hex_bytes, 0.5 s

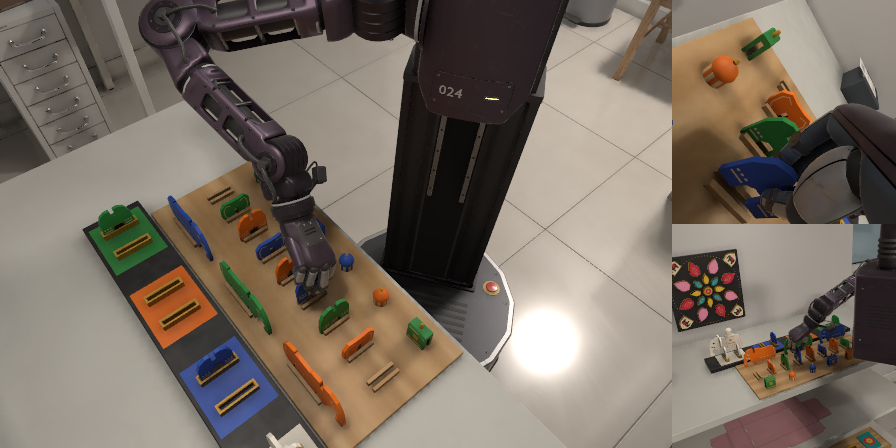R -45 693 428, -18 96 -20, 64 -4 -77, 2, tips 13 31 104, 20 46 105, 6 45 105, -8 34 53, -17 33 48. Base. Camera 1536, -1 79 62, 100 1 0

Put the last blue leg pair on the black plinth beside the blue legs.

478923573808856803FE98008008007FB7EF8018008008008027FF7CF7FA8067D3800800800
